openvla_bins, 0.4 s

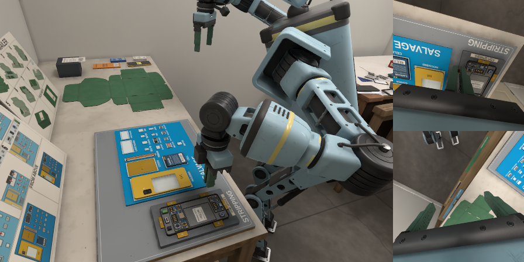R 28 -345 956, -5 83 56, -42 49 -77, 110. L 33 131 629, -8 83 55, 35 54 -77, 6. Base. Camera 518, 5 -83 -56

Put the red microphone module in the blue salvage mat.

128 128 128 128 128 128 255 88 93 172 129 128 128 15 128 128 128
